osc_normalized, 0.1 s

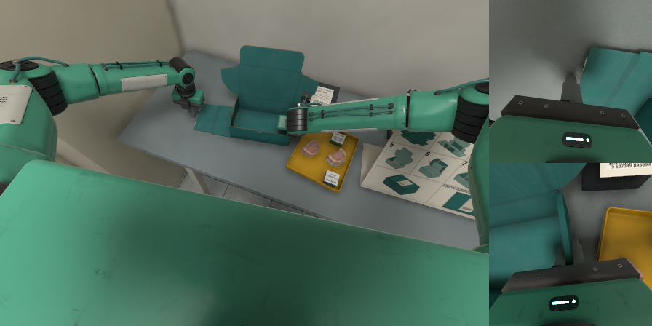R 637 -59 29, 54 1 -84, 2 -100 0, 9. L 629 345 12, 0 3 -100, 1 -100 -3, 0. Base. Camera 117 15 686, 44 9 -89, 21 -98 0

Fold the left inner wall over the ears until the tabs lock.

[-0.003, -0.001, 0.001, -0.003, 0.004, 0.002, 1.00, -0.003, -0.024, -0.004, 0.000, 0.000, 0.000, 1.00, 0.000, 0.000, 0.000]
